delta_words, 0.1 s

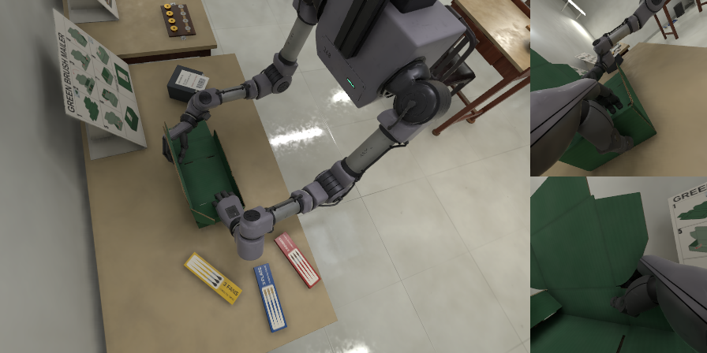R -166 874 422, 14 51 -85, -86 -37 -36, 1, tips 16 41 124, 22 60 125, 5 55 125, -11 50 120, -30 55 110. L 26 891 262, -15 96 24, 39 27 -88, 53, tips 15 -13 125, 24 -82 126, 5 -82 125, -15 -95 122, -34 -76 109. Base. Camera 1718, 15 91 40, 99 -17 0

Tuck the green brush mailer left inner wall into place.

R right 0 tipaway 0 open 6t499496500i500504500m500504500r500505500l499505500 L down 1 tipaway 0 close 1t500501500i500501500m500502500r500499500l500500500 B500500500
